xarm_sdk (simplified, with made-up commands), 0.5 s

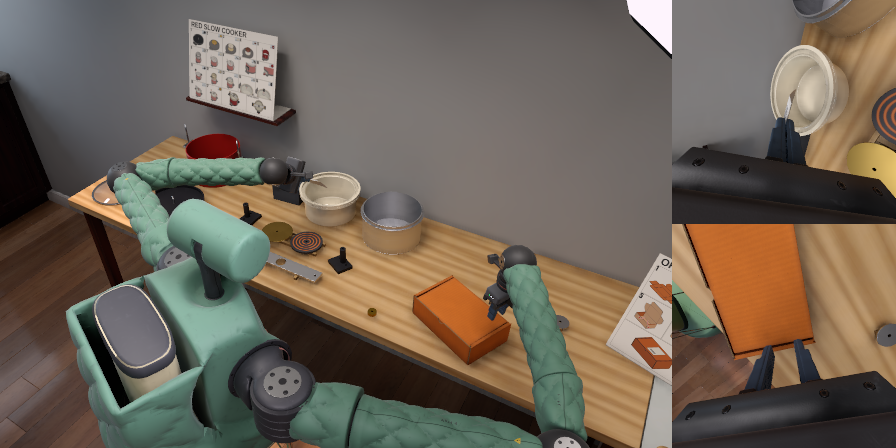R 743 -249 138, 1 14 -99, 100 -5 0, 29. L 625 518 229, 75 32 -58, -53 -22 -82, 0. Base. Camera -215 -872 1289, 45 65 -62, 81 -58 -2
right.set_servo_cartesian([743.2, -249.2, 138.2, -179.9, -7.9, 87.1])
right.set_gripper_position(221)
left.set_servo_cartesian([624.7, 518.4, 229.1, -125.3, 0.1, -67.3])
left.set_gripper_position(0)
base.move(0.0, 0.0, 0.0)

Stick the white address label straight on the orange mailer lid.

right.set_servo_cartesian([743.1, -249.4, 138.4, -179.9, -8.0, 87.1])
left.set_servo_cartesian([645.9, 363.8, 226.1, -126.0, 0.4, -73.1])
